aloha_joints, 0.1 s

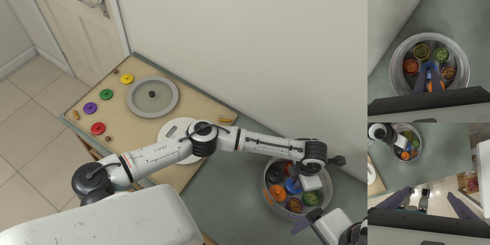R joints 119 31 -79 88 -64 115 -114, 416 -145 1155, 0 0 -100, 0 -100 0, 128. L joints 84 4 -81 46 76 -85 24, 629 48 863, 13 -3 -99, -32 -95 -1, 12. Torso joints 316. Base. Camera 155 -80 1808, 22 48 -85, 89 -46 -3
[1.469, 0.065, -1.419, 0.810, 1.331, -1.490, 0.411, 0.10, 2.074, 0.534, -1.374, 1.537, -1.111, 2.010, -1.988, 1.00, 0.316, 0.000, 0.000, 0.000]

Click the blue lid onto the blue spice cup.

[1.456, 0.063, -1.421, 0.803, 1.327, -1.476, 0.407, 0.00, 2.073, 0.532, -1.375, 1.533, -1.112, 2.011, -1.991, 1.00, 0.316, 0.000, 0.000, 0.000]
